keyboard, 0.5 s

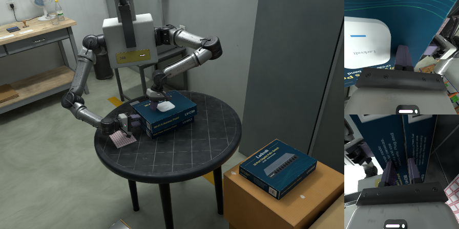R -278 916 1391, 85 18 50, -16 98 -10, 32. L -185 861 1422, -30 94 -18, -81 -35 -48, 0. Base. Camera 1724, -5 54 84, 100 9 0

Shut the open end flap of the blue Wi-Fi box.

R> a17 r4 s9 x1 L> r24 w1
